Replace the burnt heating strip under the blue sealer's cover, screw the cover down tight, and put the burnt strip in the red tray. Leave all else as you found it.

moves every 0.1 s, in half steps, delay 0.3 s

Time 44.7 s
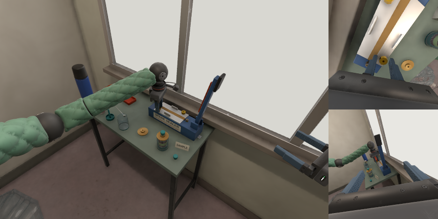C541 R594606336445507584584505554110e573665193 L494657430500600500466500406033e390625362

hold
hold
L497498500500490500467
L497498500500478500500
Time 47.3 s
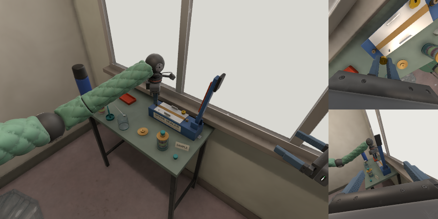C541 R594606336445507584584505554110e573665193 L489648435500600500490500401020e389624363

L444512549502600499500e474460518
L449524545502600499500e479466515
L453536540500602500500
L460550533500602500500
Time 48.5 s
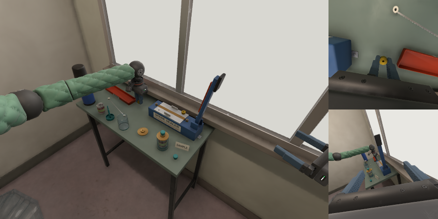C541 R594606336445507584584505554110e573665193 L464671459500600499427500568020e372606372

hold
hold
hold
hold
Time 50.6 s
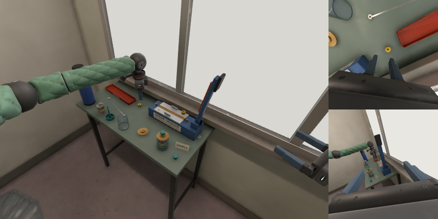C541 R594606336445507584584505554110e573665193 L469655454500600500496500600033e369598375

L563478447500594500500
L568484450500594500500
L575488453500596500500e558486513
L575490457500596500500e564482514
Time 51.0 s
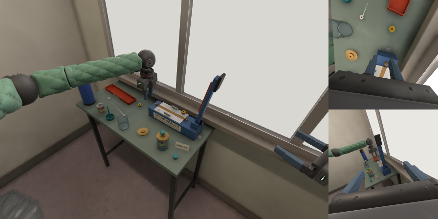C541 R594606336445507584584505554110e573665193 L480648443500600501556499583033e372593377

L579492462500596500500e570484512
L578494468499594498500e576488511
L582498470499596498500
L583502476500598500500
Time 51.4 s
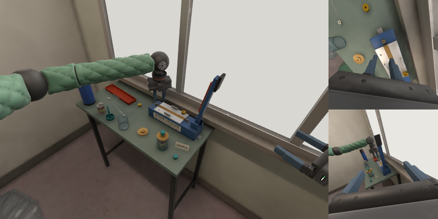C541 R594606336445507584584505554110e573665193 L497645432500600501599500517033e381589380

L581508480500596500500
L568516482502586499500
L549528486502574499500
L524536493500552500500
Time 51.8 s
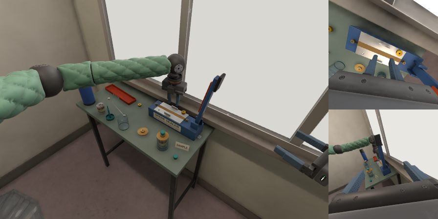C541 R594606336445507584584505554110e573665193 L515646426500600500585500447033e396586382

L508538497499524498500
L498532501
L497522500
L499514498e515504497
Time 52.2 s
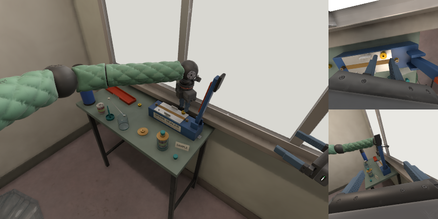C541 R594606336445507583584505554110e573665193 L527652423500600500546500411033e407587381

Le516502499
hold
hold
hold
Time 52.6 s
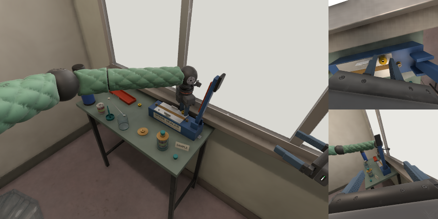C541 R594606336445507584584505554110e573665193 L527658423501600500543500410033e408589380

hold
hold
L496498498
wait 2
L497496500
hold
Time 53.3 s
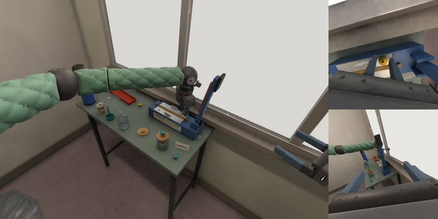C541 R594606336445507584584505554110e573665193 L527658423501600500544500410033e408589381

L497496500500498500467
L496496498500496500500
L498496497500490500500
L499498498500468500500
L499498498500444500500
L497496500500418500500
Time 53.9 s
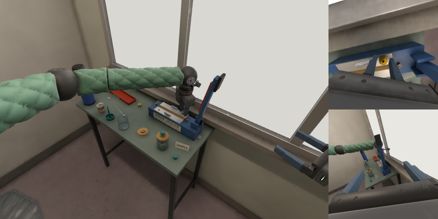C541 R594606336445507584584505554110e573665193 L527658423500600500545500410033e408589381

L497496500500402500500
L499496498500392500500e516520491
L499496498500390500500
L499496498500388500500
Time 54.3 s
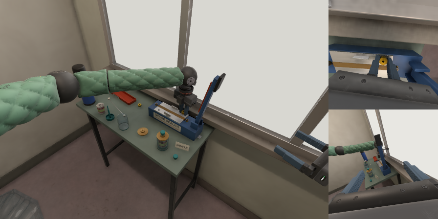C541 R594607336445507584584505554110e573665193 L527658423500600500576500435021e408592380

L499496498500386500500
L499496498500386500500
L499496498500384500500e520526486
L499496498500386500500
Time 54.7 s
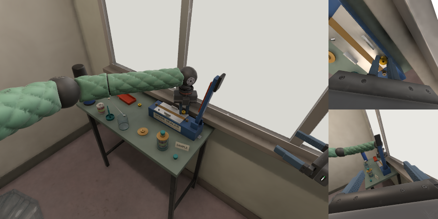C541 R594606336445507584584505554110e573665193 L527658423500600500599500511021e408596378

L499496498500386500500
L499496498500384500500
L499496498499386498500e521526485
L499494498499384498500
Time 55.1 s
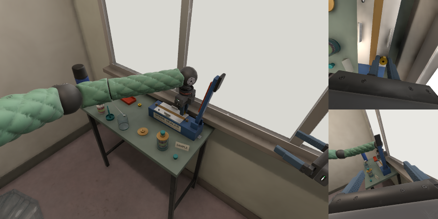C541 R594606336445507584584505554110e573665193 L527658423500600501557500582021e409602375

L499494498499386498500
L499494498499384498500
L499494498499386498500
L499494498499386498500e527530479
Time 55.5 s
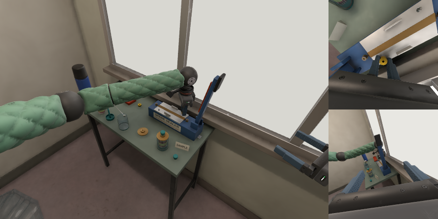C541 R594606336445507584584505554110e573665193 L527658423500600500486500599021e411608372

L499494498499388498500
L499492498500386500500
L499492498500386500500
L499492498499384498500e532530473
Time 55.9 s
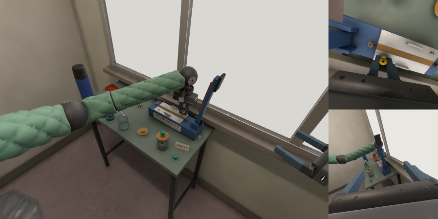C541 R594606336445507584584505554110e573665193 L527658423500600500410500544021e414616367

L499492498500384497500e532528473
L499492498502388499500e537530469
L499490498500388500500e542530469
L499490498500384500500e545528466
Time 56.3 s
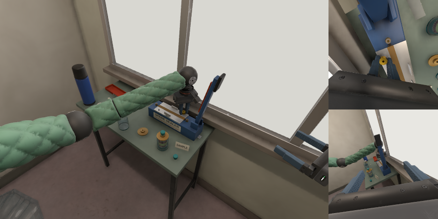C541 R594606336445507584584505554110e573665193 L527658423500600499408500460021e418624361

L499490498499386498500e545526466
L499490498500384500500e548524464
L499490498500390500500e551520465
L499490498500426497500e537510477
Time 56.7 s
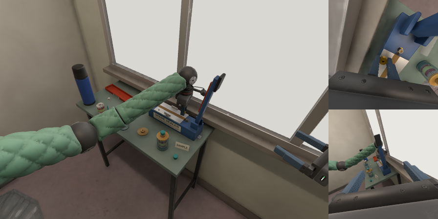C541 R594607336445507584584505554110e573665193 L527658423500600500459500409020e424631354

L499490498500470497500
hold
L499490498500500500500
hold
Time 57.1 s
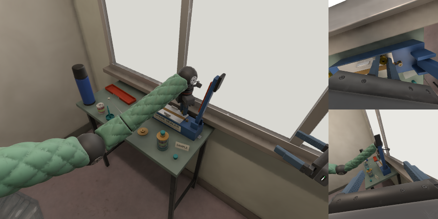C541 R594606336445507584584505554110e573665193 L527658423500600500539500408020e431637347

L499490498500502500513
L499490498500504500500
L499490498500510500500
L499492498500544500500
L497500500500584500500
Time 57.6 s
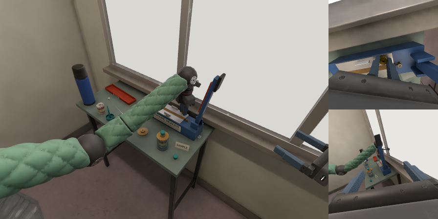C541 R594606336445507584584505554110e573665193 L527658423500600500545500411020e432637346

L496502501500606500500e470466541
L497500500500612500500
L497498500500612500500
L498498497499610498500e477462538
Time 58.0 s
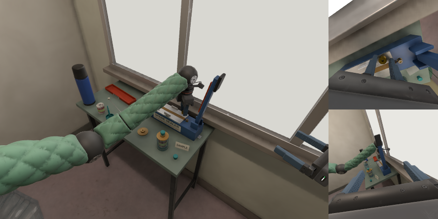C541 R594606336445507584584505554110e573665193 L527657423500600500513500401033e429635350

L497498500499612498500
L496496501500612500500
L499496498500610500500
L497496500499612498500
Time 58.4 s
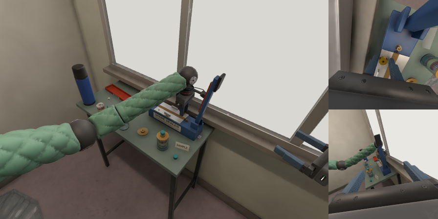C541 R594606336445507584584505554110e573665193 L527658423500600500444500417033e421628358

L499498498499614498500e491458528
L497496500500610500500
L497496500500610500500
L498496497500612500500
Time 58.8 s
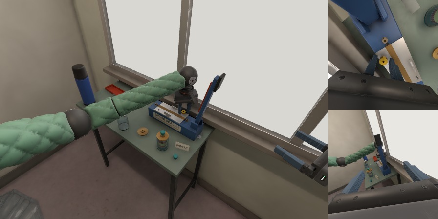C541 R594606336445507584584505554110e573665193 L527658423500600500401500487033e416621364

L497494500500612500500
L499496498500610500500
L499496498500610500500e503464518
L496496498500612500500
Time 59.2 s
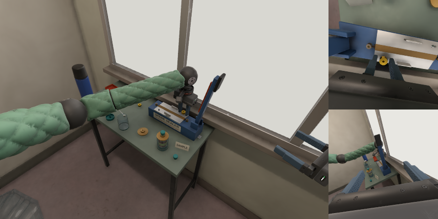C541 R594606336445507584584505554110e573665193 L527658423500600500431500573033e412613369

L497494500499612498500
L499498498499612498500
L499496498500612500500
L497496500500612500500e509470513
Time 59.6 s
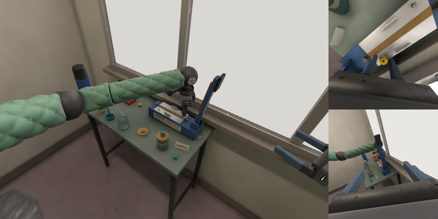C541 R594606336445507584584505554110e573665193 L527658423500600501507499600033e410605374

L497496500500612500500
L497496500502612499500
L499496498502612499500
L497496500500612500500e511474509
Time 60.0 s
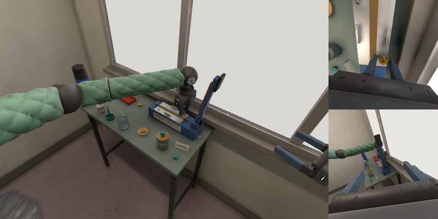C541 R594606336445507584584505554110e573665193 L527658423500600500572500570033e409599376

L498496497500610500500
L499496498500614500500
L499498498500610500500
L497496500500608500500
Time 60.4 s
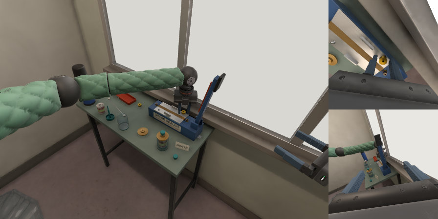C541 R594606336445507584584505554110e573665193 L527658423500600501600500494033e408594379

L497496500500574500500
L497496500499530498500
hold
L498496497500500500500
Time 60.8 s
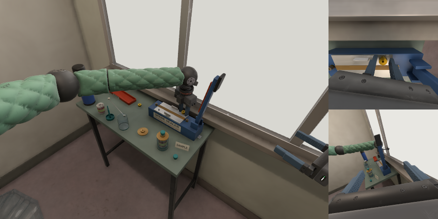C541 R594606336445507584584505554110e573665193 L527658423500600501554500416033e408589380

L498496497500500500467
L499496498500494500500e513498498
L497498500500482500500e513500498
L499496498500450500500
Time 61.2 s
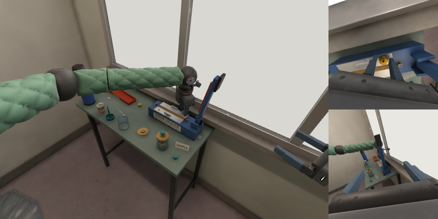C541 R594606336445507584584505554110e573665193 L527658423500600500543500409033e408589380

L499496498500414500500
L499496498500396500500
L499496498500388500500
L499496498500390500500e518522490
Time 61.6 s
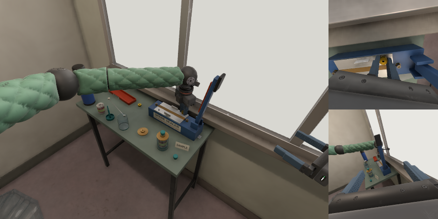C541 R594606336445507584584505554110e573665193 L527658423500600500558500419020e408589380

L499496498500390500500
L499496498500388500500
L499496498500388500500
L499496498500390500500e518524487
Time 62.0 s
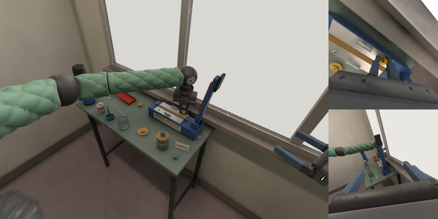C541 R594606336445507584584505554110e573665193 L527658423500600500597500476020e408594379

L499496498500388500500
L499496498500390500500
L499496498500388500500
L499496498500388500500e521526485
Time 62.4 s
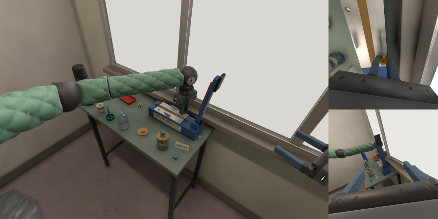C541 R594606336445507584584505554110e573665193 L527658423500600500577500564020e409599376

L499496498499390498500
L499496498499390498500
L499496498500388500500
L499496498500388500500
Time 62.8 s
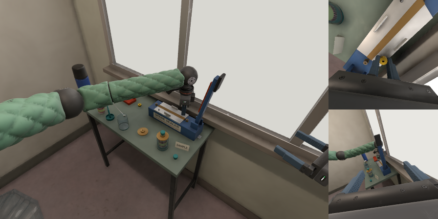C541 R594606336445507584584505554110e573665193 L527658423500600500504500600020e410605374

L499496498499390498500e523528481
L499494498499386498500
L499494498500390500500
L499494498500390500500
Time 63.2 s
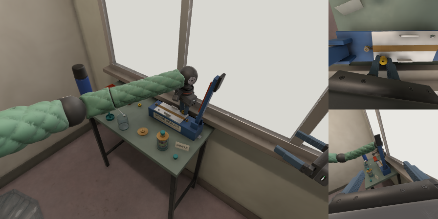C541 R594606336445507584584505554110e573665193 L527658423500600500430500572020e413613370

L499494498500388500500
L499494498500390500500e531528474
L499492498502390499500
L499492498502390499500
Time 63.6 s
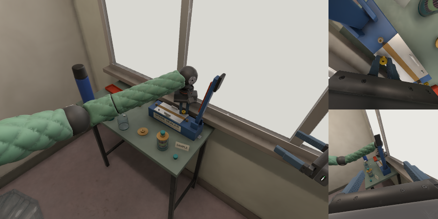C541 R594606336445507584584505554110e573665193 L527658423500600500400500496020e416620365

L499492498499388498500e539528468
L499492498499390498500e540526470
L499492498500388497500e543526468
L499490498502388499500e546526465
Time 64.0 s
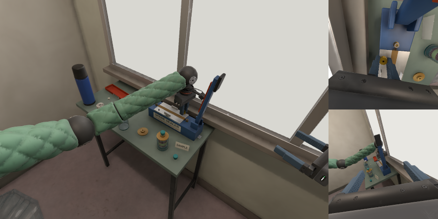C541 R594606336445507584584505554110e573665193 L527658423500600500436500423020e421627358

L499490498500392500500e548522464
L499490498499426498500e537512477
L499490498499468498500
hold
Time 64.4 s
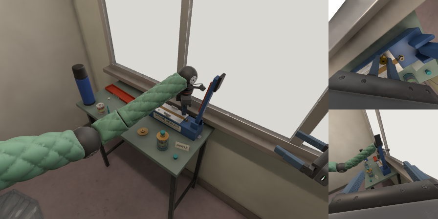C541 R594606336445507584584505554110e573665193 L527658423500600500513500401020e428634351

hold
L499490498502504499513
L499492498502516499500
L499492498499552498500
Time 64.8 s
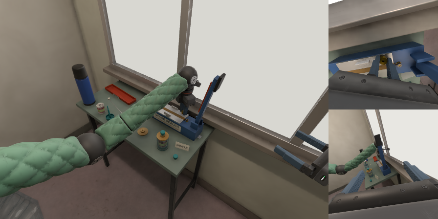C541 R594606336445507584584505554110e573665193 L527658423500600500545500411020e431637347

L497498500499590498500e476468536
L496502501500608500500
L497500500500612500500
L499500498500612500500
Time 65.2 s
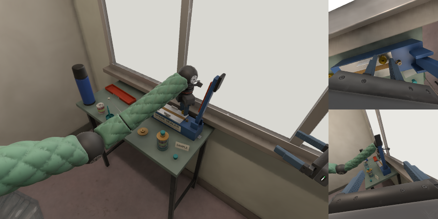C541 R594606336445507584584505554110e573665193 L527657423500600500529500404033e430635349

L497496500500612500500e477458538
L498498497499610498500
L497496500499610498500
L497498500500610500500
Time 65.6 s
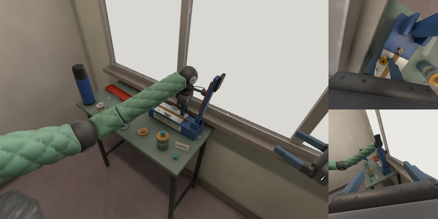C541 R594607336445507584584505554110e573665193 L527657423500600500449500414033e422629357

L497496500500610500500e491460528
L497496500500612500500
L497496500500610500500
L499496498499610498500
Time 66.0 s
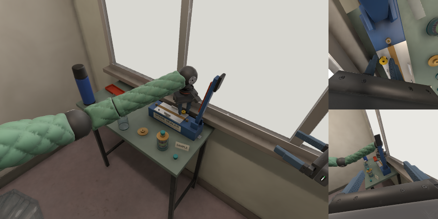C541 R594606336445507584584505554110e573665193 L527658423500600500402500480033e417621363

L497496500499612498500e498462521
L497496500500610500500
L499496498500610500500
L498496497500610500500
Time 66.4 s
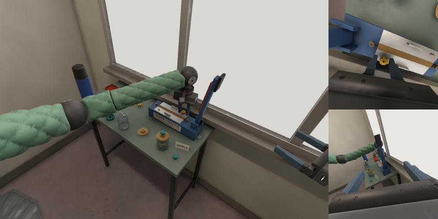C541 R594606336445507584584505554110e573665193 L527658423500600500414500551033e413614369

L497496500500612500500
L497496500500612500500e504466517
L499496498500612500500
L499494498500612500500
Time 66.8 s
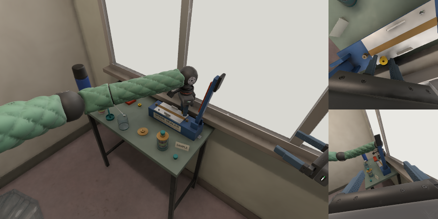C541 R594606336445507584584505554110e573665193 L527658423500600500489500599033e411607373

L499496498499612498500
L497496500499610498500
L496498498502612499500e507474510
L497496500502612499500
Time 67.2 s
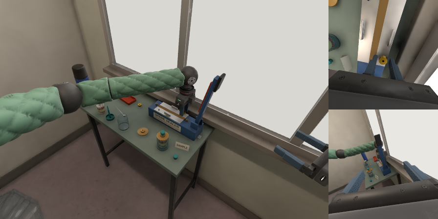C541 R594606336445507584584505554110e573665193 L527658423499600500568500574033e409600376

L496496498500612500500
L499496498500610500500
L499496498500610500500
L499498498500612500500e513480505
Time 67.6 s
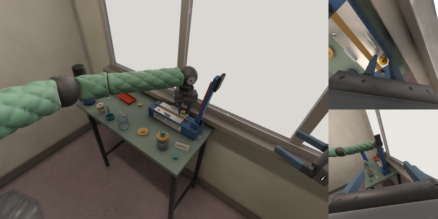C541 R594606336445507584584505554110e573665193 L527658423500600501600500499033e408594379

L497496500499604498500
L497494500499564498500
hold
hold
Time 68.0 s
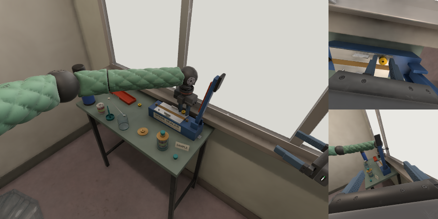C541 R594606336445507584584505554110e573665193 L527658423500600500566500425033e408589380

hold
L499498498500492500467
L497498500500478500500
L496496498500442500500
